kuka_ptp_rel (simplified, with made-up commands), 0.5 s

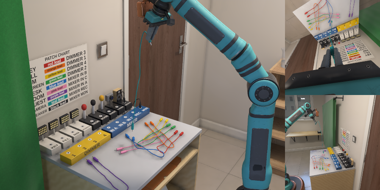R joints -44 -1 54 -13 106 25, 470 324 577, 40 9 -91, -22 97 0, 12. Camera -710 1126 949, 76 -50 -41, -54 -84 2

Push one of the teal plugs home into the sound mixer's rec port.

GRIP(0.0)
